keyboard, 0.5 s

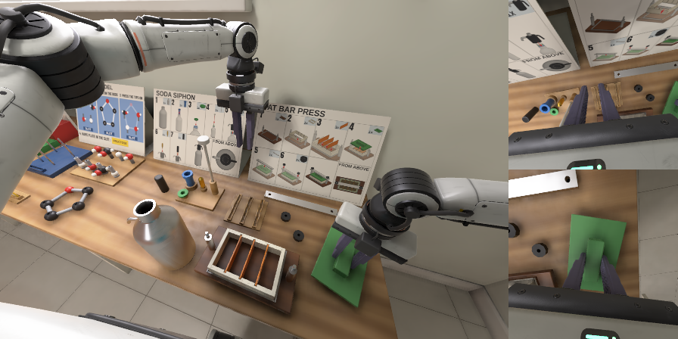R 233 461 165, 0 100 0, 81 0 -59, 31. L -29 304 445, 1 100 0, 94 0 -35, 24. Base. Head 12 43. Camera 502, 0 68 73, 100 0 0

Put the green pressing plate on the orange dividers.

R> a24 r82 e16 x11
